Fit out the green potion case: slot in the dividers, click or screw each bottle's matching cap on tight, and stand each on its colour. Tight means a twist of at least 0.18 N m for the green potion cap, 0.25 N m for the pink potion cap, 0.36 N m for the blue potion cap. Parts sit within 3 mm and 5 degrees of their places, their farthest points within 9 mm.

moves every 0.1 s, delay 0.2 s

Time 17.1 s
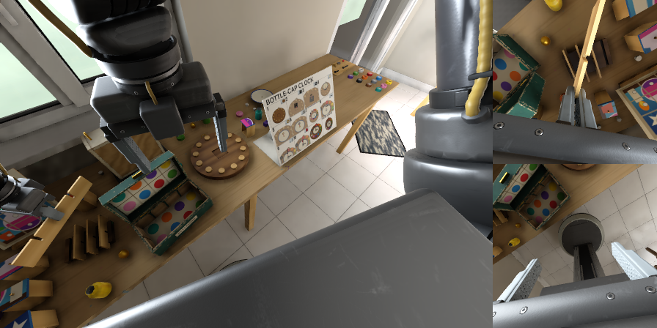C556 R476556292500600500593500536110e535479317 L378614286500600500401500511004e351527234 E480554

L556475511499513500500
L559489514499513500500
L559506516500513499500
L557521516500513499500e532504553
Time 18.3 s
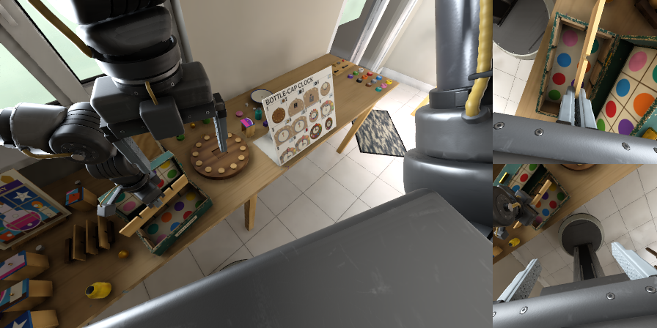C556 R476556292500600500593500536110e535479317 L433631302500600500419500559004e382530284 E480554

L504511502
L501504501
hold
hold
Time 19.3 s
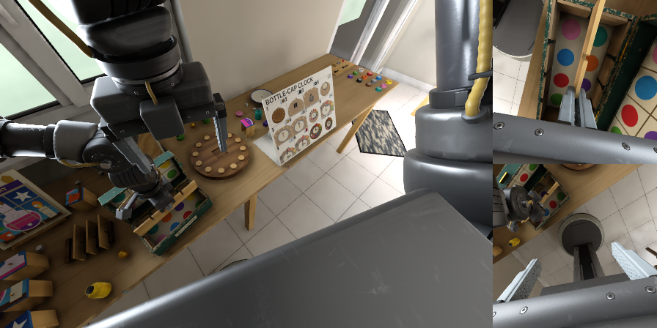C556 R476556292500600500593500536110e535479317 L436640304502600502423500564004e384541288 E480554

L501504500
L499503499
L498501498
L498500497
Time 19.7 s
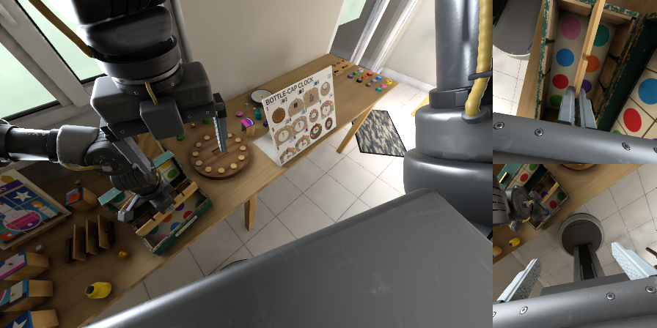C556 R476556292500600500593500536110e535479317 L436643304502600502423500564004e384543288 E480554

L499501498
L500502499499500501500
L500503500498500502500
L500503500
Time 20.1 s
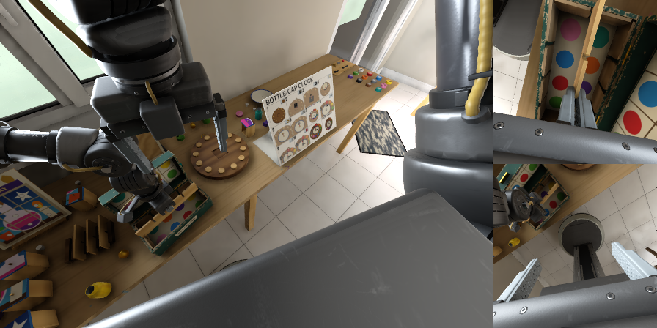C556 R476556292500600500593500536110e535479317 L436643304502600502423500564004e383543287 E480554

L500504500499500501500
L500506500
L500510500
L500514500e505509503
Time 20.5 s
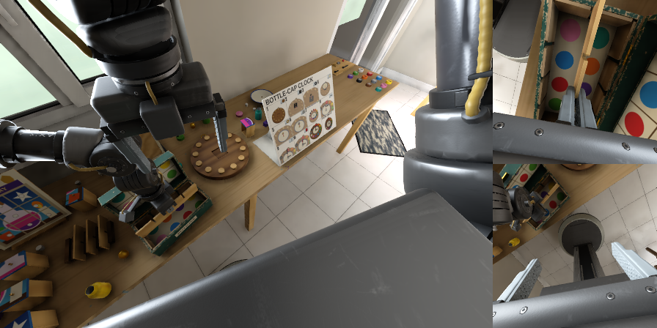C556 R476556292500600500593500536110e535479317 L436644304500600500423500564004e385545289 E480554

L500517501
L500519500
L500519500
L500517500
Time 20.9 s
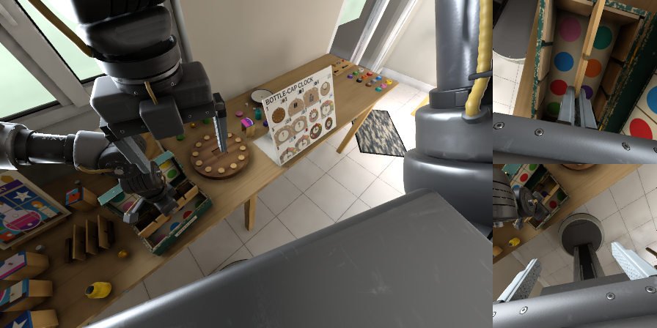C556 R476556292500600500593500536110e535479317 L436649304500600500423500564004e386547290 E480554

L500514500
L500511500
L500509500
L500506500
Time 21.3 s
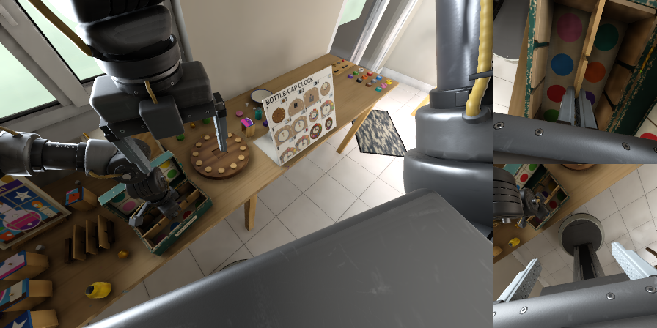C556 R476556292500600500593500536110e535479317 L436655304500600500423500564004e387552290 E480554

hold
hold
hold
L500504500500500500513
hold
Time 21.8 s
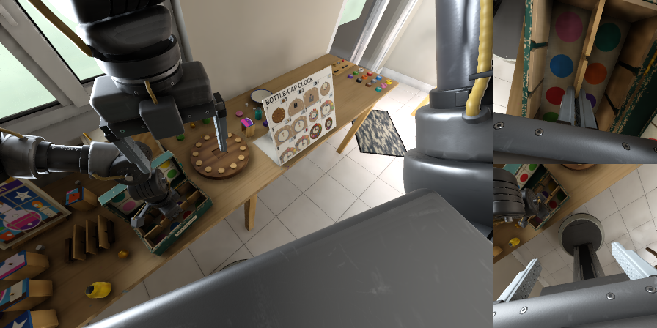C556 R476556292500600500593500536110e535479317 L436657304500600500423500564004e387554290 E480554

hold
hold
L501494500
L501486500
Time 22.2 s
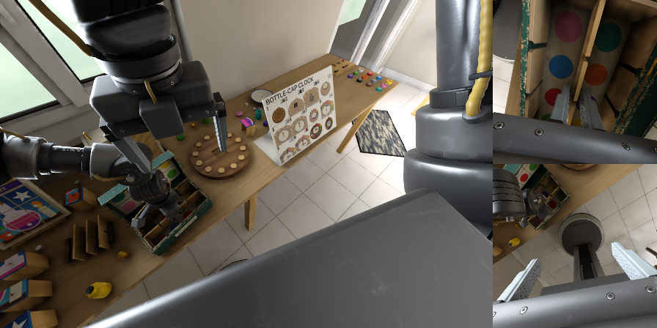C556 R476556292500600500593500536110e535479317 L436658304500600500423500564017e387554290 E480554

L499475499
L497465497500499500500e494471496
L492458490500495500500e489465491
L483458479499490500500e478463482
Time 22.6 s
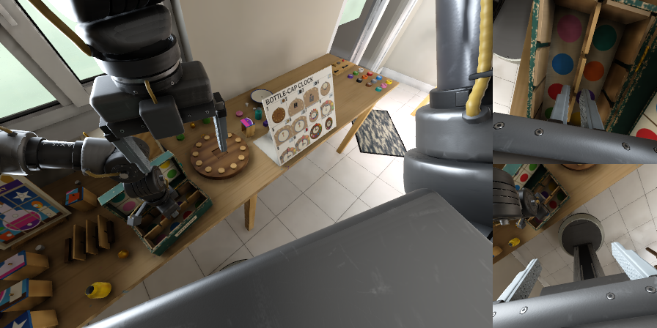C556 R476556292500600500593500536110e535479317 L436651303500600500423500564017e386551289 E480554

L472462470499484500503
L462468467500479500500
L454476467500475500505
L448482469499474500500
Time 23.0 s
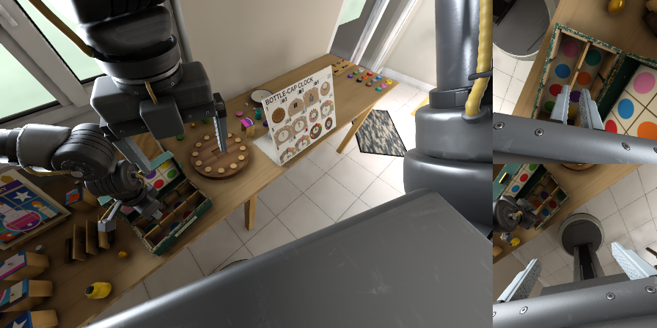C556 R476556292500600500593500536110e535479317 L428634295500600500414500550017e378537283 E480554

L446488473499475500500e457491441
L443492476499475500500e461495437
L442497480500475500500
L441502483500474500500
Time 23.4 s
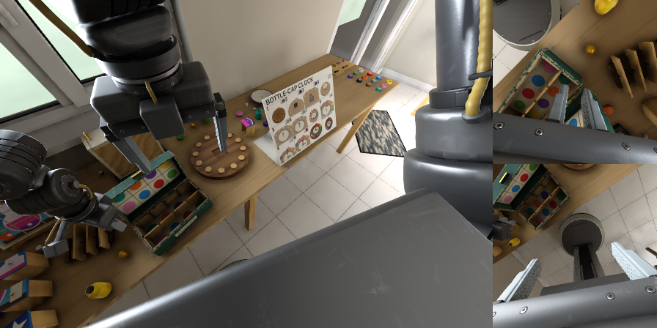C556 R476556292500600500593500536110e535479317 L407627282500600500401500517022e361531261 E480554

L440509487500474501503
L441517491499475501500
L448523496499476501500e490515470
L457526499500479501500e494515481
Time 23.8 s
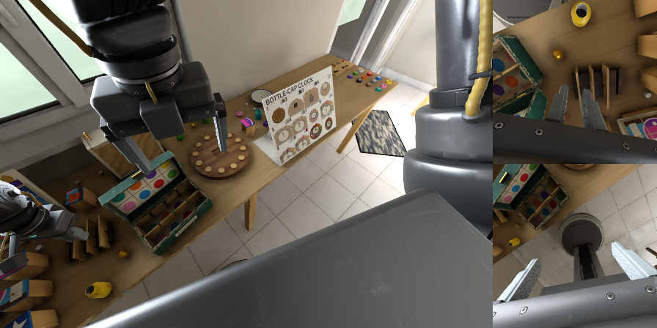C556 R476556292500600500593500536110e535479317 L383629276501600500402501481022e349534235 E480554

L469524501500484501500e496518489
L479518502500489501500e497518493
L488511502500493500500e499509498
L495505501e500503500
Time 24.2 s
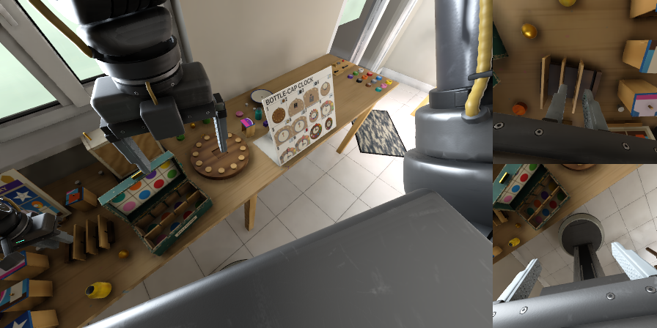C556 R476556292500600500593500536110e535479317 L367639274501600499411500455025e346541225 E480554

hold
hold
hold
L501509500501500501500
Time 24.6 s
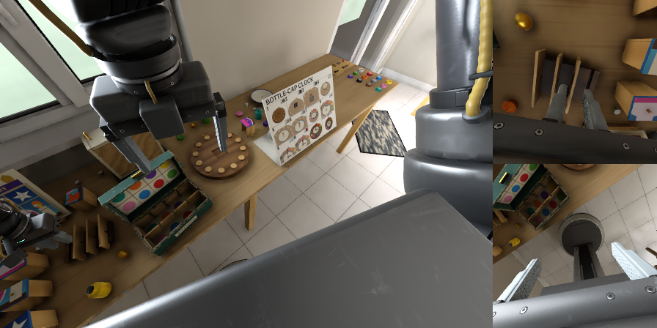C556 R476556292500600500593500536110e535479317 L365641275501600499413500451025e346544225 E480554

L501520500
Re499500500 L501530500e500520505
L501532501e501522504
L501526500
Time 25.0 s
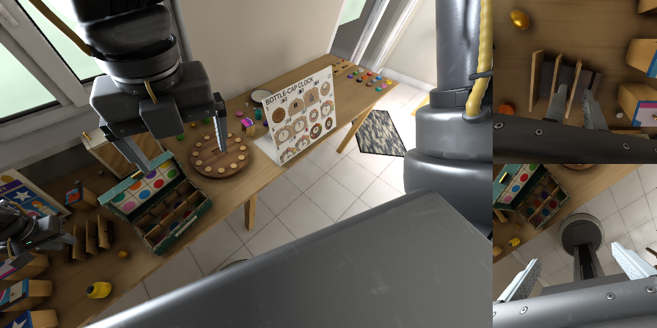C556 R476556292500600500593500536110e535479317 L365646275500600500413500451025e346546226 E480554

L500516500
L500507500
hold
hold
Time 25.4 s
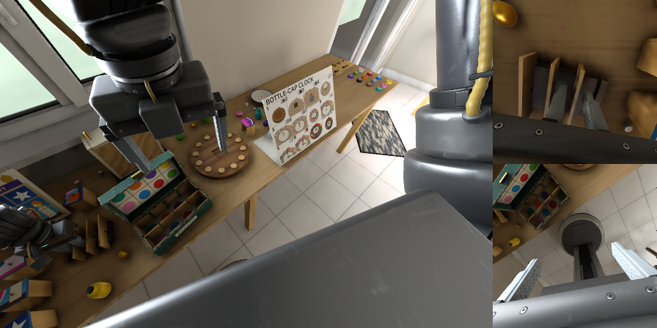C556 R476556292500600500593500536110e535479317 L365655275500600500413500451025e346552228 E480554

L500500500500500500475
hold
hold
hold
hold
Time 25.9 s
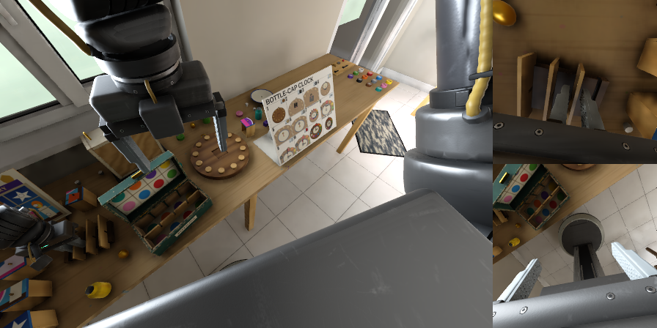C556 R476556292500600500593500536110e535479317 L365656275500600500413500451005e346553228 E480554

hold
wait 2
L500491499
L501480499
L501469499500501500500
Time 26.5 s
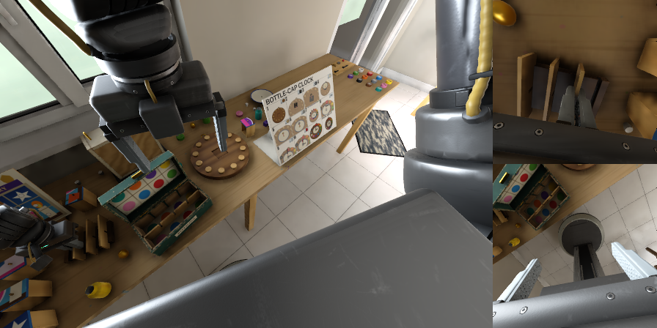C556 R476556292500600500593500536110e535479317 L365655275500600500413500451004e346552227 E480554

L501464499500504500500
L501468498500510500500
L501477496500517500500
L503483494500526500500e500489494
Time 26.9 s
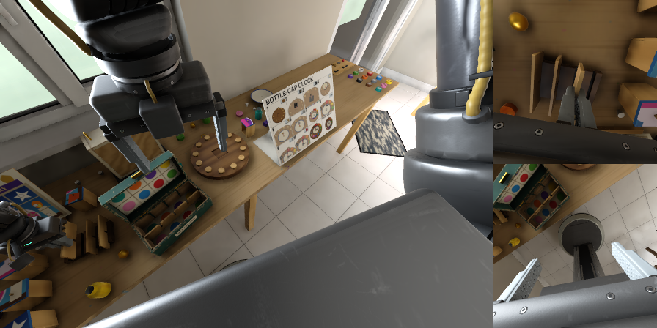C556 R476556292500600500593500536110e535479317 L365643274500600501411500454004e345548224 E480554

L504485493500533501500
L508486492500541501500
L513487491499546500500
L517488493499549500500
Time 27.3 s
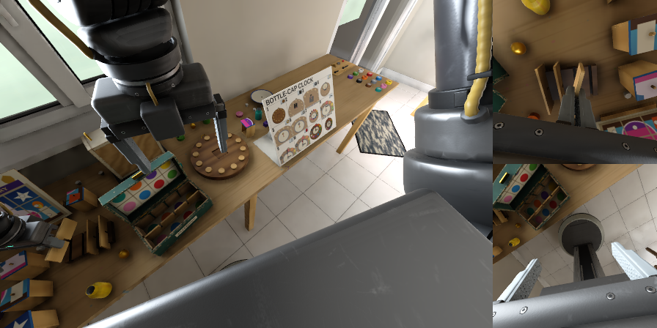C556 R476557292500600500593500536110e535479317 L367637272499600501400499492004e345544221 E480554

L519491495499550500500e501494505
L521494497500550500500e503493510
L522496499500549500500
L523497500500549500500
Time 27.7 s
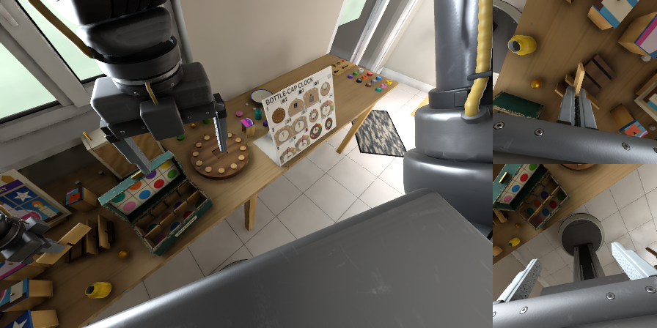C556 R476556292500600500593500536110e535479317 L374632269500600500418500557004e345542221 E480554

L523499501500549500500
L523499502500550500500
L523499503500550500500e506496522
L524499503500550500500e507495524
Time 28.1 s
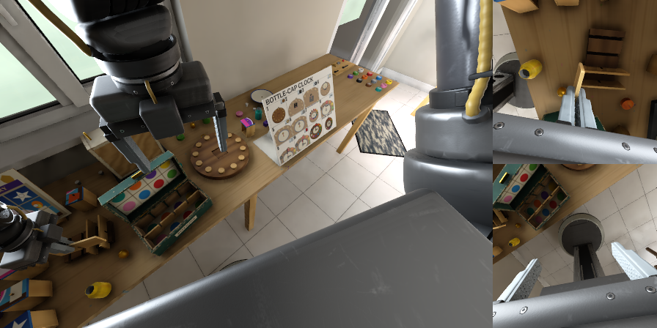C556 R476556292500600500593500536110e535479317 L383631270500600501473499596004e346540226 E480554

L524500504500549500500e507495525
L523500504500549500500e509499525
L522500505500549500500e509499525
L522500505500550500500
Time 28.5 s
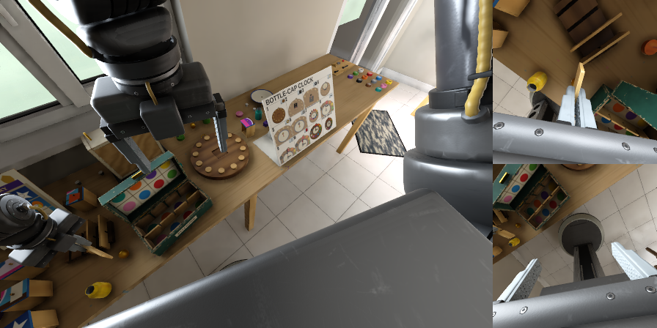C556 R476556292500600500593500536110e535479317 L392631271500600501541500591004e348539235 E480554

L523500505500549500500
L523501505500550500500e515493529
L522500506500549500500e516488529
L522500506500549500500
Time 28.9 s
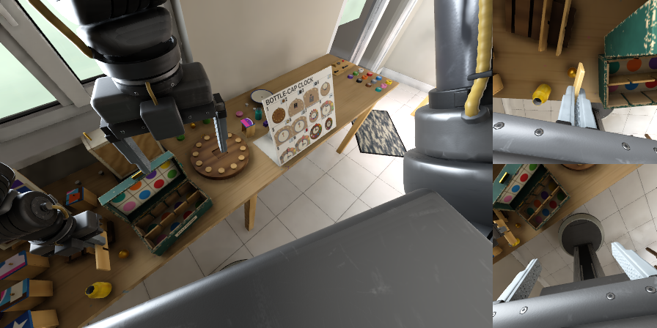C556 R476556292500600500593500536110e535479317 L401632274500600500590500544004e352539246 E480554

L523500506500549500500
L523501507500550500500
L522501508500550500500e516501525
L521501509500549500500e519499525
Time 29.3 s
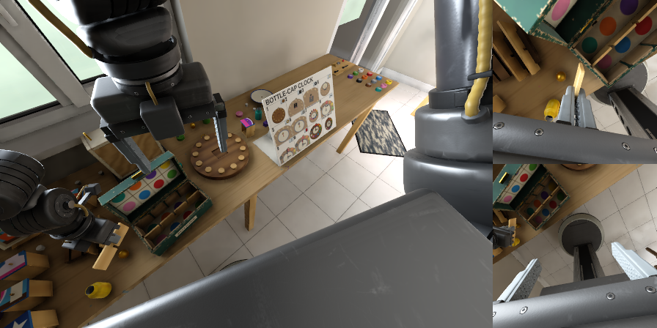C556 R476556292500600500593500536110e535479317 L410632276500600501597500476004e358537258 E480554

L521502509500550500500
L522502509500550500500
L521503510500550500500
L519504512500550500500
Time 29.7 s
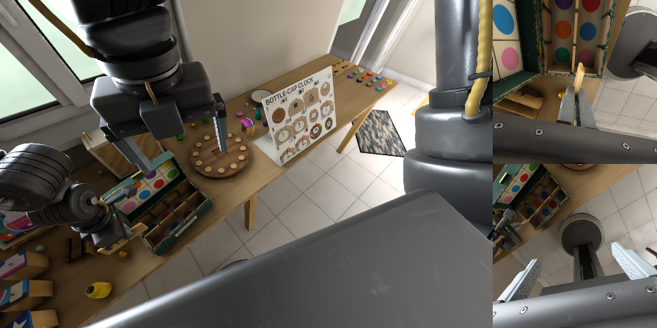C556 R476556292500600500593500536110e535479317 L419632280500600500559500419004e364537268 E480554

L517506513500549500500e518506518
L515508513500548500500e516505516
L513510513500546500500
L510510511500540500500
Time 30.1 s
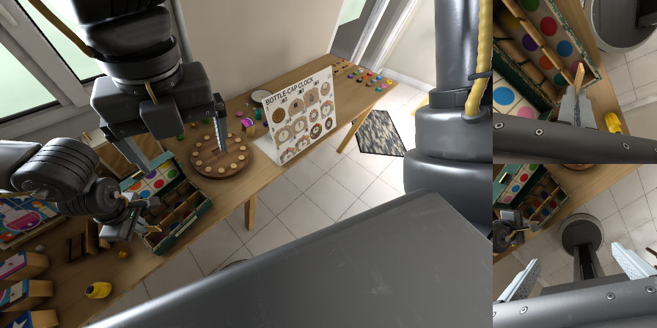C556 R476556292500600500593500536110e535479317 L427635286500600500486500401004e373540278 E480554

L507509509500533500500
L504507507500524500500
L502505505500516500500
L501502502501508500500
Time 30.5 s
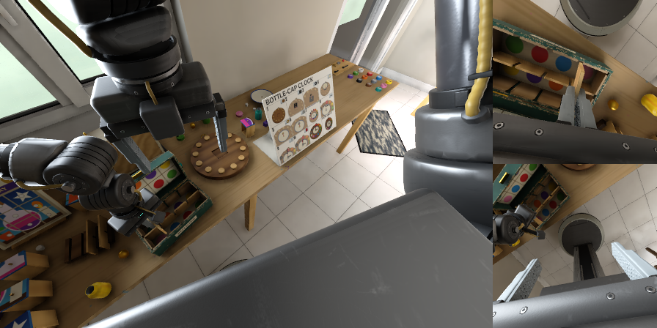C556 R476556292500600500593500536110e535479317 L430638289500600500445500417004e375543281 E480554

hold
hold
hold
L499503500501500503500e509496507
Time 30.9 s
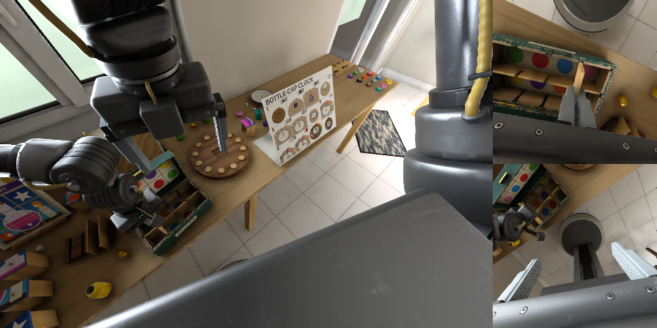C556 R476556292500600500593500536110e535479317 L430639290500600501436501423004e376545282 E480554

L499506500503500505500e516496512
L500507500503500505500e513498511
L500506500
L500506500
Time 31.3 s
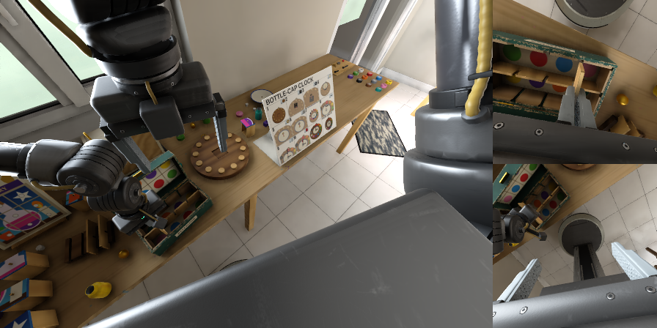C556 R476556292500600500593500536110e535479317 L430641290496600503436500423004e379543284 E480554

L500505499
L501503499
L502501499
L502500499499500499500
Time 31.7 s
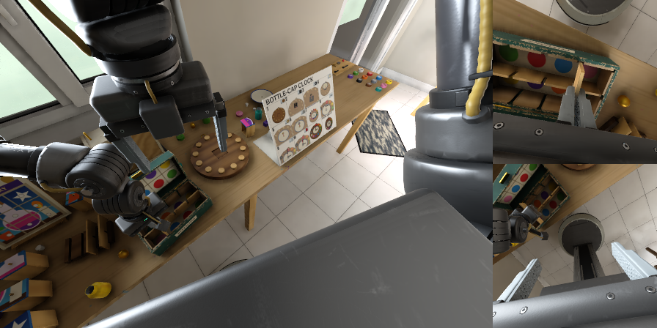C556 R476556292500600500593500536110e535479317 L430643290495600504436499423004e381545286 E480554

L501500499
L500501499498500497500
L500502500498500497500
L500503500497500497500
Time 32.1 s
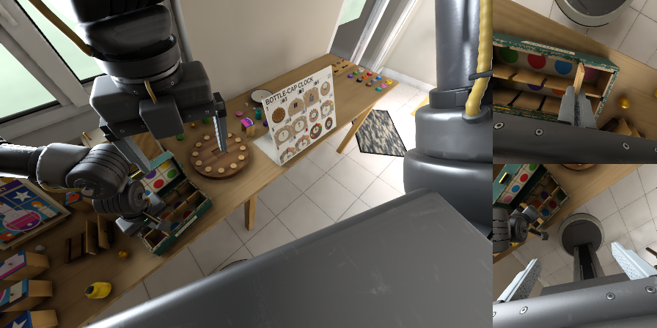C556 R476556292500600500593500536110e535479317 L430643290496600502436499423004e380546285 E480554

L500504500498500498500
L500506500
L500509500
L500513500
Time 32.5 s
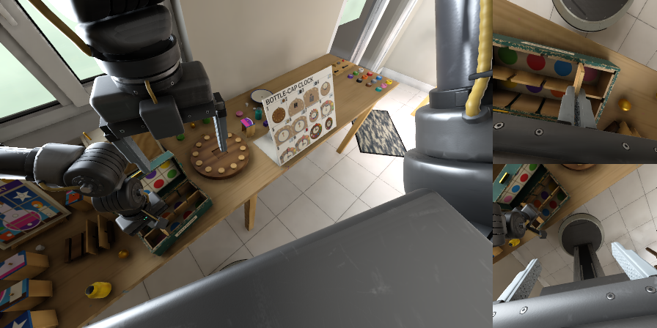C556 R476556292500600500593500536110e535479317 L430644290499600500436499423004e378547283 E480554

L499517500
L500519500
L500519500
L500517500
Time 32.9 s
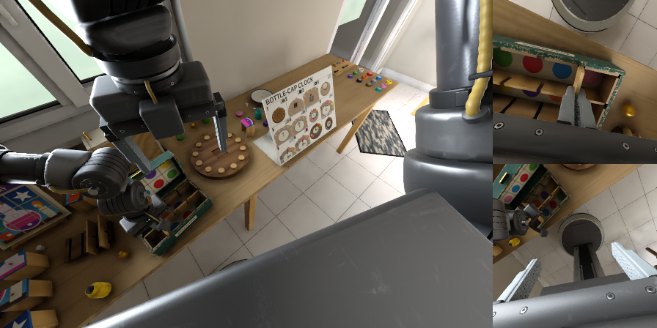C556 R476556292500600500593500536110e535479317 L430649290499600500436499423004e377551283 E480554

L500514500
L500511499
L500509500
L500506500
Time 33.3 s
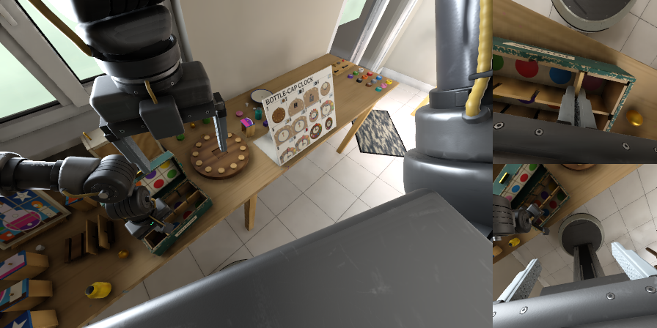C556 R476556292500600500593500536110e535479317 L430655290499600500436499423004e378556283 E480554

hold
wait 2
L500504500500500500513
hold
hold
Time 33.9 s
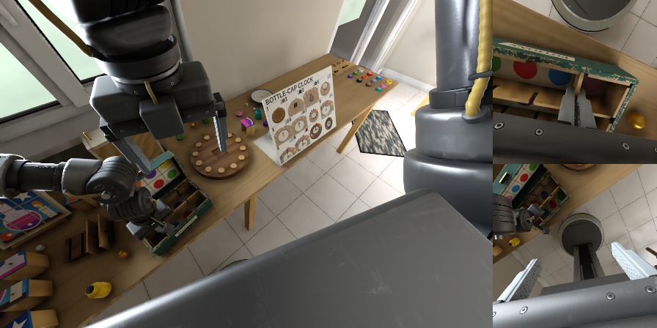C556 R476556292500600500593500536110e535479317 L430656290499600500436499423004e378558283 E480554

hold
hold
hold
L500494499
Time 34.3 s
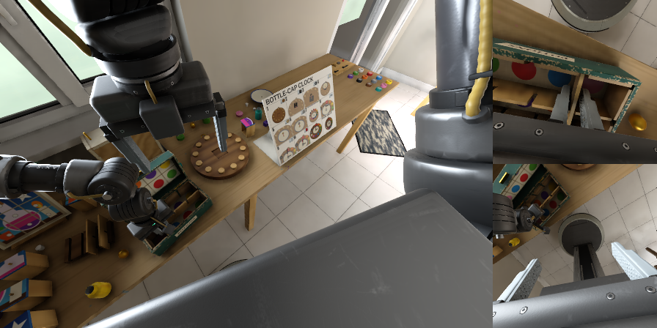C556 R476556292500600500593500536110e535479317 L430657290500600500436499423017e378558283 E480554

L500486500
L499476500500499500500
L499468499500497500500
Re499500500 L496466496500491500500e494469496
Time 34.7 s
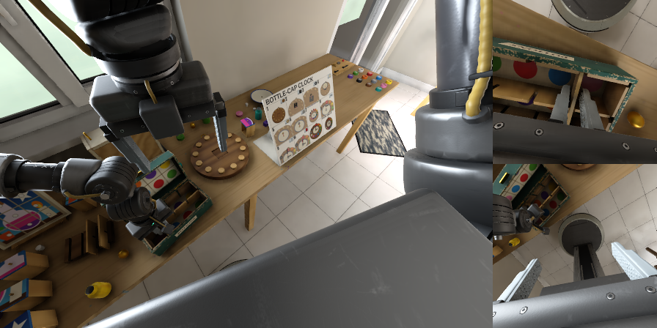C556 R476556292500600500593500536110e535479317 L430655290499600500436499423017e378557283 E480554

L493471493500483500500
L488475489499474500503
L482475485499466500500
L475475483500459500500
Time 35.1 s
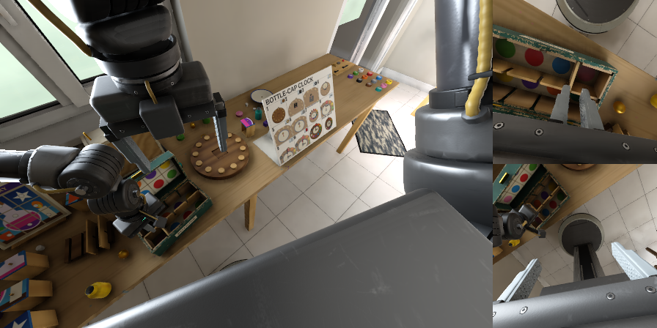C556 R476556292500600500593500536110e535479317 L428643289500600500446500416017e375546281 E480554

L469477482500455500500e472479465
L464482483500453500500e470481459
L460487486500452500500
L457492489500452501503
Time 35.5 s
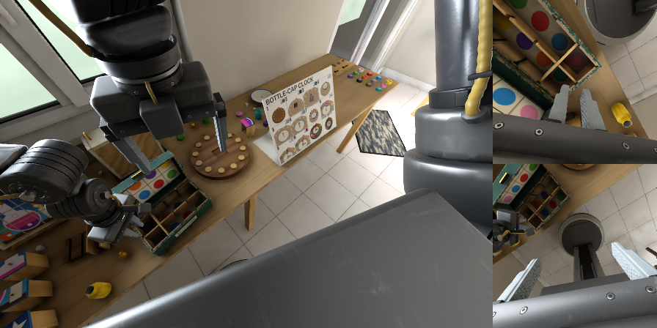C556 R476556292500600500593500536110e535479317 L417632281500600499505499400020e363535266 E480554

L455496493500452501500
L455499497500452500500
L455502500500452500500e482502459
L455505504500452501500
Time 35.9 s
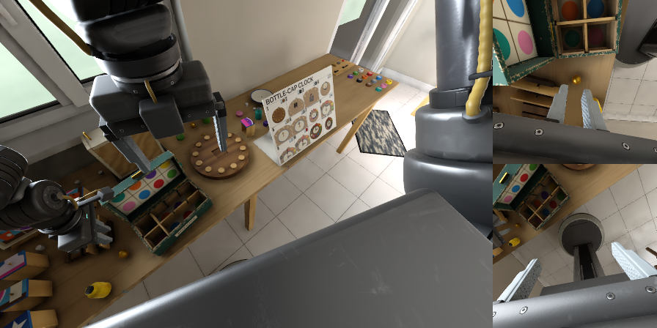C556 R476556292500600500593500536110e535479317 L402629277500600500560500420023e355534251 E480554

L456508508500453501500
L459512512499453501500
L464516516500455501500
L471518517500459501500
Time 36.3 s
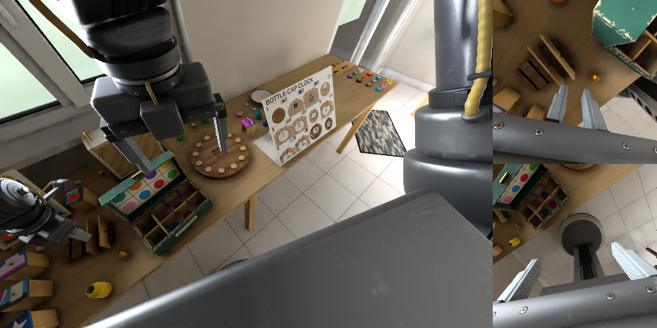C556 R476556292500600500593500536110e535479317 L382632279500600499599500483023e348538235 E480554

L479519515500465501500e501508507
L486515513501474501500
L491511509501482501500
L495506505501490500500
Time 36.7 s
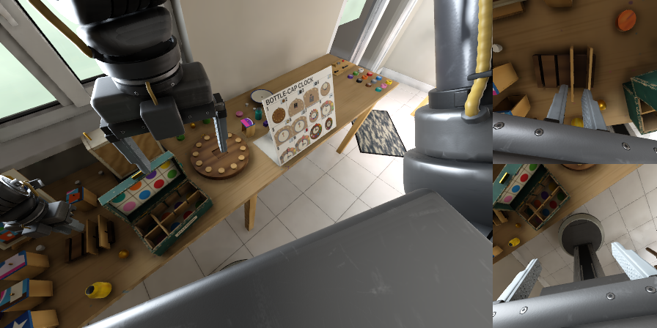C556 R476556292500600500593500536110e535479317 L372638284500600499595500533023e348542236 E480554

L498503502500496500500
hold
hold
hold
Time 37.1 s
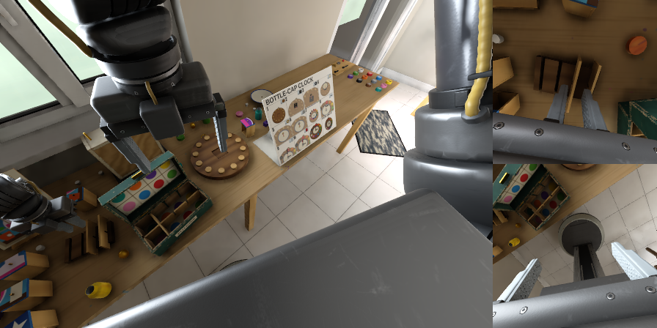C556 R476556292500600500593500536110e535479317 L369641286500600499587500549023e349543237 E480554

hold
L500509500
L500520500501500500500
L500530500
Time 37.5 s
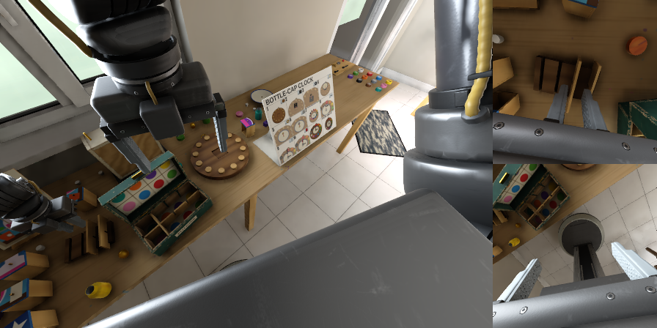C556 R476556292500600500593500536110e535479317 L369642287500600499587501549023e349544238 E480554

L500532500
L500526500
L500517500
L501508500
